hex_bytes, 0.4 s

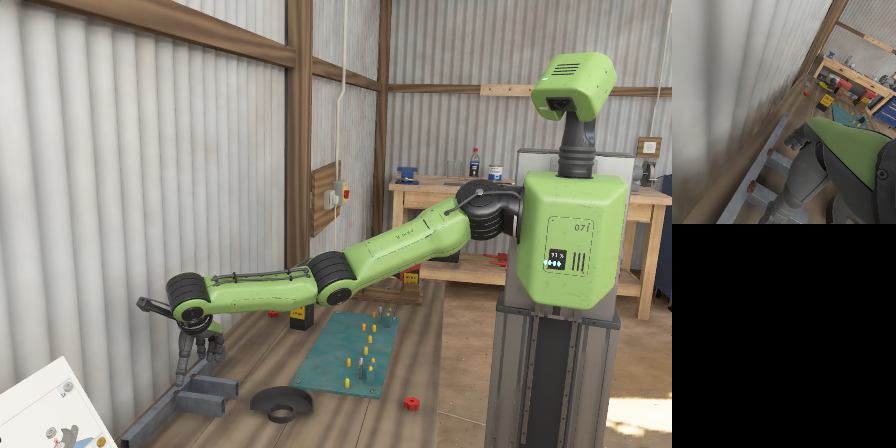R -278 518 1003, -16 99 2, 18 1 98, 96, tips 15 -12 123, 21 106 124, 4 106 125, -13 107 122. Base. Camera 1405, 0 21 98, 100 -2 0

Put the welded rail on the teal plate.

7E984C8247C380F84A000800800800800800800800800800800800800800800800
